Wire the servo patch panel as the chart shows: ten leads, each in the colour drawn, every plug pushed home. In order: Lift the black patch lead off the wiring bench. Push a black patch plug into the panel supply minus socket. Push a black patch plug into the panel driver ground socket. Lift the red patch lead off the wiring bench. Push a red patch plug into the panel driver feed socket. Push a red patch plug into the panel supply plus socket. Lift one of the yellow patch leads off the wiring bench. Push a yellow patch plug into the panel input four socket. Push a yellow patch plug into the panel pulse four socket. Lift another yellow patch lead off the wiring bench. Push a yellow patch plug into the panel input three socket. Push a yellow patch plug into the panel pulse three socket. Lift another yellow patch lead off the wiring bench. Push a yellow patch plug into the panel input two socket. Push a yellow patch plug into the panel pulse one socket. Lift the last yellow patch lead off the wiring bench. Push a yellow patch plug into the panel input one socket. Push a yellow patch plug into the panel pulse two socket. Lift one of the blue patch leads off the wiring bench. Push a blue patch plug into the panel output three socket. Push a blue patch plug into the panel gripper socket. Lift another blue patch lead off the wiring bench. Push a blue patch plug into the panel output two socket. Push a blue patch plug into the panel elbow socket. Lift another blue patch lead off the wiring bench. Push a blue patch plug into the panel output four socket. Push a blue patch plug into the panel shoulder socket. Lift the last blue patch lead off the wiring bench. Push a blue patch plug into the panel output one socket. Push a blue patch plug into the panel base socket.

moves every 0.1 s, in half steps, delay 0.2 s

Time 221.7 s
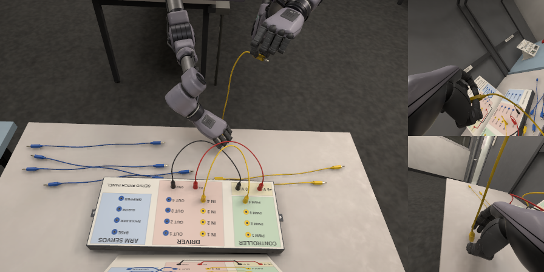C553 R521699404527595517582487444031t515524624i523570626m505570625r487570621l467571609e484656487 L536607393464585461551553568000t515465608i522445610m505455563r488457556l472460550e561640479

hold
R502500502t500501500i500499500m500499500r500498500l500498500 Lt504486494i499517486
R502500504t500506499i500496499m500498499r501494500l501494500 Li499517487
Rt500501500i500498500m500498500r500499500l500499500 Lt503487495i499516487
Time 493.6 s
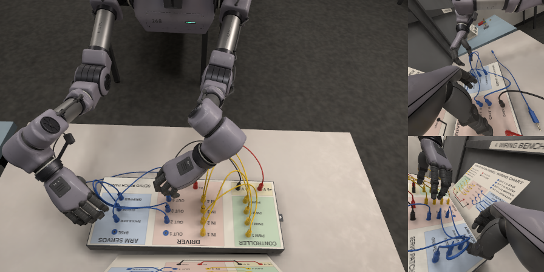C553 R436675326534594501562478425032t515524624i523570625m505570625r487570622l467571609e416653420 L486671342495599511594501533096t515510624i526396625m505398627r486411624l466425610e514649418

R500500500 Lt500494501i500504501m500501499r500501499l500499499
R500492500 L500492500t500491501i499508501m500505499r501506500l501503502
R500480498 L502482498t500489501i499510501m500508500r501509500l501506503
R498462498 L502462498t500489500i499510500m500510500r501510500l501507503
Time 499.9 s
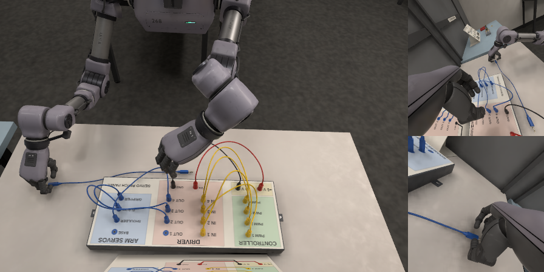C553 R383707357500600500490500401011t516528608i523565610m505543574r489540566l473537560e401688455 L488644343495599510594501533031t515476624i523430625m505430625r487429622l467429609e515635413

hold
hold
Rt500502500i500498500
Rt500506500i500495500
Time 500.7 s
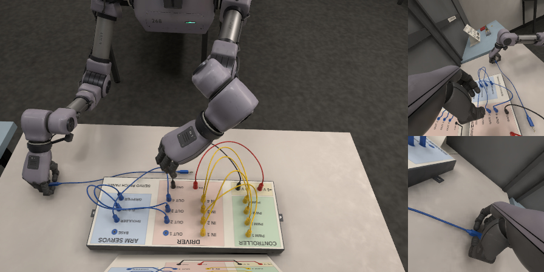C553 R384710357500600500490500401004t516533608i522561610m505543574r489540566l473537560e401689456 L488644343495599511594501533031t515476624i523430625m505430625r487429622l467429609e515635413

Rt500499500i500499500
Rt501505497i500494496m500500499r500500499l500500499
Rt502512493i499488492m500500497r500500497l500500497
Rt502513493
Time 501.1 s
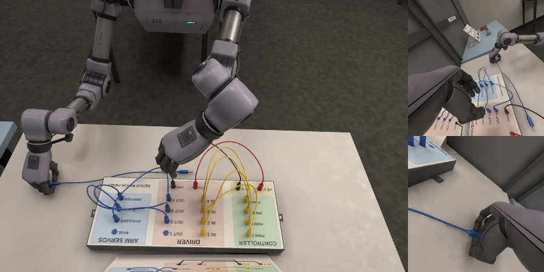C553 R384710357500600500490500401003t515533609i522557610m505543574r489540566l473537560e401689456 L488644343495599510594501533031t515476624i523430625m505430625r487429622l467429609e515635413

R500498500t502513495i499488494m500500497r500500497l500500497
R498488500t502513495i499488493m500500497r500500497l500500498
R498474500t502514494i499487492m500500497l500500498
R500450500t503515493i499485491m500500497r500500497l500500498
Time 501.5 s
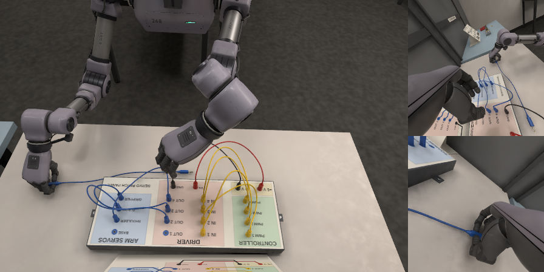C553 R384710357500600500490500401000t515535608i522556609m505543571r489540562l473537556e401689456 L488644343495599511594501533031t515476624i523430625m505430625r487429622l467429609e515635413

R506428500
R516412498t503516492i499484490m500500497r500501498l500501498
R528412498500498502500t503517491i499484489m500500497r500501498
R538416500
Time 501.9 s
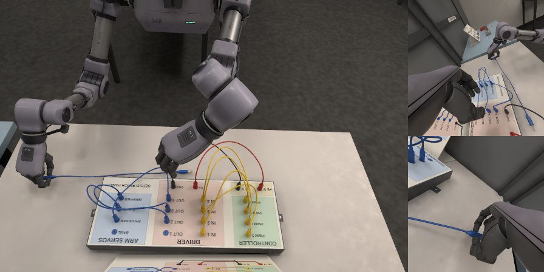C553 R384698357500600500490500401000t515535608i522555610m505544567r489540559l473538554e400686453 L488644343495599511594501533031t515476624i523430625m505430625r487429622l467429609e515635413

R538428500500500500500t504518490i499483488m500501498r500501498l500501499
R530448500
R518468500
R508488502502500498500t504519489m500501499r500501499l500501499
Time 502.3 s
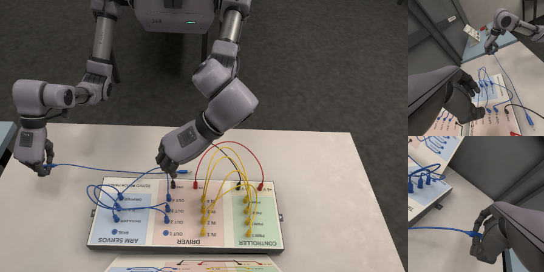C553 R392680357499600499490499400000t514535608i522555610m505544564r488542557l473539552e406682444 L488644343495599511594501533031t515476624i523430625m505430625r487429622l467429609e515635413

hold
hold
hold
B497500500
B488501500
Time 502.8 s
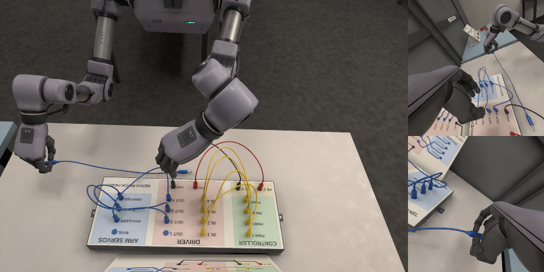C553 R393678357500600500490500400000t514535608i522555610m505545563r488543556l472540551e408681442 L488644343495599511594501533031t515476624i523430625m505430625r487429622l467429609e515635413

B476502500
B464503500
B453503500
R500502504 B446504500
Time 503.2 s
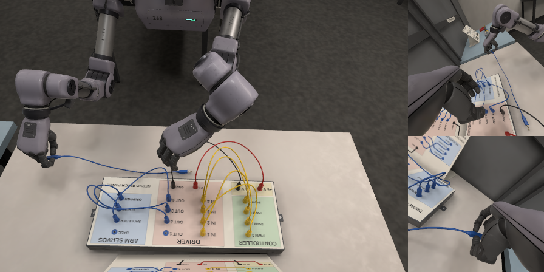C553 R394677364500600500490500400000t514535608i522555610m505545563r488543556l472540551e409680447 L488643350495599510594501533031t515476624i523430625m505430625r487429622l467429609e516635418

B440505501
B438505501
B437504500
B442504500
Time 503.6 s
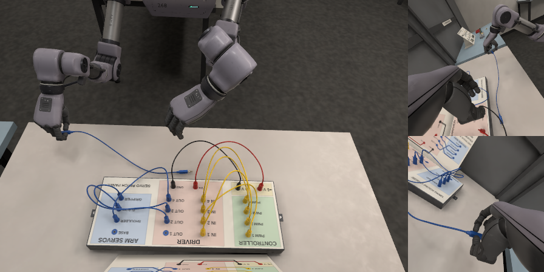C553 R396678385500600500490500400000t514535608i522555610m505545563r488543556l472540551e411680470 L491644371495599511594501534031t515476624i523430625m505430625r487429622l467429609e518635441

B448504500
B456503500
Rt505519490i499482487 B465503500
B477502500
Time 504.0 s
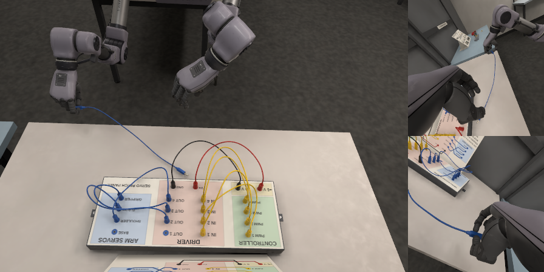C553 R399678414500600500490500400000t514535608i522555610m505545563r488543556l472540551e413681496 L493644400495599511594501534031t515476624i523430625m505430625r487429622l467429609e521635468

B490501500
hold
hold
hold
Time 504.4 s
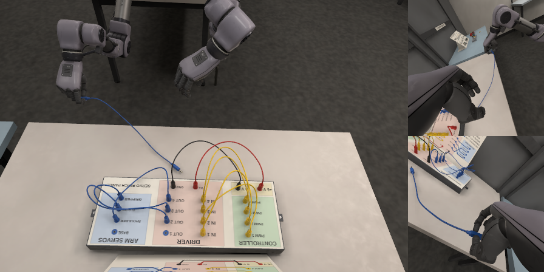C553 R400678423500600500490500400000t515535608i522555610m505545563r488543556l472540551e414681507 L494644409495599511594501534031t515476624i523430625m505430625r487429622l467429609e522635479

hold
hold
hold
R508494500498496498500
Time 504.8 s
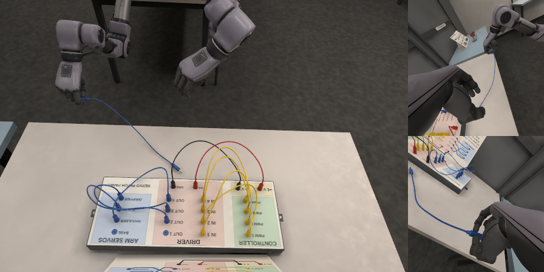C553 R400678422500600500490500400000t515535608i522555610m505545563r488543556l472540551e414680507 L494644408495599511594501534031t515476624i523430625m505430625r487429622l467429609e522635478

R520486502496492496500
R540472500492486492500 L500502500
R556458498488478488500
R566446497484474486500 L500504498
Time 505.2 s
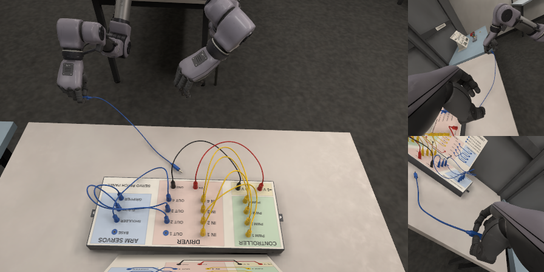C553 R403676422502600498495498400000t515535608i522555610m505545563r488543556l472540551e415681507 L494644408495599511594501534031t515476624i523430625m505430625r487429622l467429609e522635478

R568438497484472486500 L500506500500498500500
R570430495482472486500 L500506500
R568424493480472488500 L500508498502498500500
R566420493480472490500 L502510496
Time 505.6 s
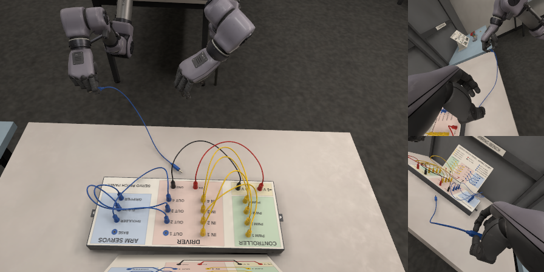C553 R418663421513598487514485402000t515535608i522555610m505545563r488543556l472540551e418679504 L494645408495599511594501534031t515476624i523430625m505430625r487429622l467429609e522636478

R562418494480474492500 L502510496500498502500
R558414494480476494500 L502512498500496502500
R554412494478478496500 L500516496
R550412496478480498500 L500526490502496502500
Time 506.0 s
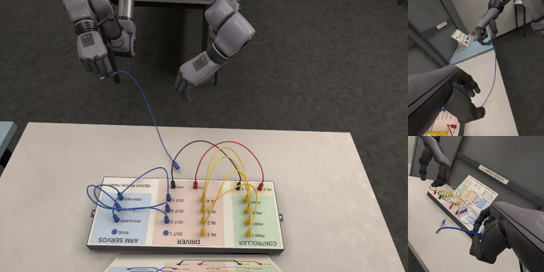C553 R433645419523594476531469410000t515535608i522555610m505545563r488543556l472540551e424674498 L494647407494599511593502536031t515476624i523430625m505430625r487429622l467429609e522636479

R548412496478482498500 L500538486504492504500
R546418486480486498500 L500560480506486506500
R542432476484490498500 L498574474506484506500
R536448466490492498500 L500576474506484506500
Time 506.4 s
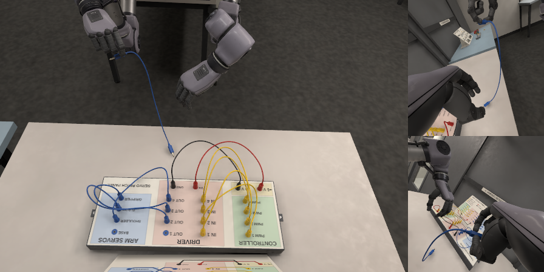C553 R444626417528589464543455422000t515535608i522555610m505545563r488543556l472540551e430664491 L494654405491599513591503541031t515476624i523430625m505430625r487429622l467429609e523639479

R534464462494494496500 L502568478506484504500
R530474462496494496500 L502560482504486504500
R528480464 L504556486504488504500
R524482468498498498500i499481486 L504552490504490502500
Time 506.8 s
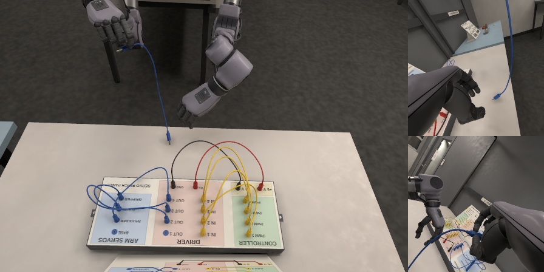C553 R452615409532586460547449428000t515535608i522556610m505545563r488543556l472540551e435655486 L494669400486597517586504551031t515476624i523430625m505430625r487429622l467429609e524642480

R522486472498498498500 L504544492502490502500
R522488472 L504544492502490502500
R520488474498498500500 L504542494502492502500
R522488476 L504542494502492500500
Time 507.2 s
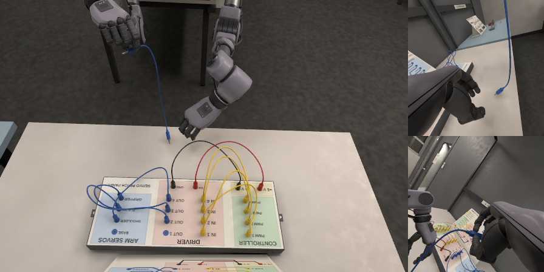C553 R457612402534585460548448429000t515535608i522555610m505545563r488543556l472540551e438649483 L495680398482597519581504558031t515476624i523430625m505430625r487429622l467429609e525645480

R522488476498498498500 L506542496502490500500
R520490478 L506540496502490502500
R518492482498498500500 L506534498502492502500
R514494486 L504524498
